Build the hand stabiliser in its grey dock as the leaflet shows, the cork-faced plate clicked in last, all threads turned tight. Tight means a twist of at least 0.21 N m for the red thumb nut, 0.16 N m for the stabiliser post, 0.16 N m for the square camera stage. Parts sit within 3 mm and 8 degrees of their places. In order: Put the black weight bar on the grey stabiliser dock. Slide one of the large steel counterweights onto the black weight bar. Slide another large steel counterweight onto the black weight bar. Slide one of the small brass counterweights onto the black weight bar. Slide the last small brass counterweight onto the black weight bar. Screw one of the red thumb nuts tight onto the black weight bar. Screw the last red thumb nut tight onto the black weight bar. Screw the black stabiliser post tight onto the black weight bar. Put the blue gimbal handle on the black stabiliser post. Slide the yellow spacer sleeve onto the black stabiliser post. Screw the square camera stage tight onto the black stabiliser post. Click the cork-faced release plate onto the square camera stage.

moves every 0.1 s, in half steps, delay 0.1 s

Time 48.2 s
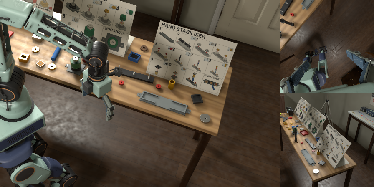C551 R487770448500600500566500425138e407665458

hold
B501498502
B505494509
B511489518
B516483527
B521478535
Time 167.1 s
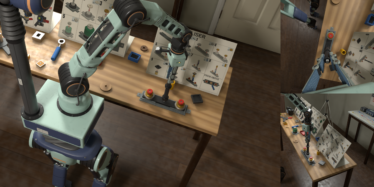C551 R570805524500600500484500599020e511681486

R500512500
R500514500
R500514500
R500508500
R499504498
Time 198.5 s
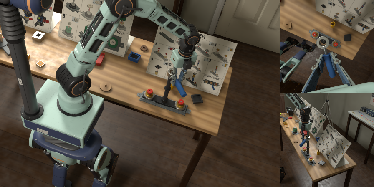C551 R576795511500600500594500535024e503678494

R498530501
R498530501
R500520500e503506511
R500508500
hold
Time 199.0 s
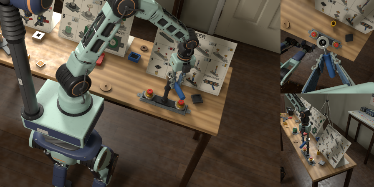C551 R575800511500600500594500535024e505680495

hold
hold
R500522500
R499544498
R500562500
R500568500
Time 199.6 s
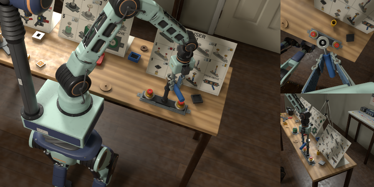C551 R575805511499600500594500535024e507682497

R500560500
R500542500
R499520498
R499508498499500498512
hold
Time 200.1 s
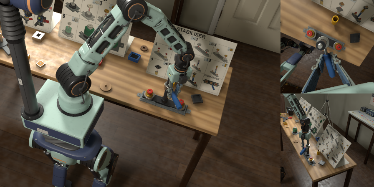C551 R575819511500600500594500535024e513687500

hold
hold
hold
hold
R500480500
R501458502500502500511
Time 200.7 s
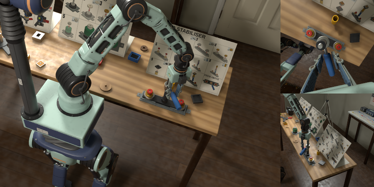C551 R575819511500600500594500535036e513687500

R508438506500506500500
R518434511501510502500
R543460525501514502500
R565494537500520500500
R577522548500526500500
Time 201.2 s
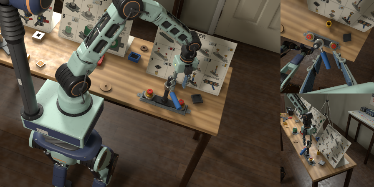C551 R582806514500600500596500527047e510684499

R576532556500530500500
R561540569500532500500
R539544580500534500500
R501544585501536498500
R467538583501534498500e477522555
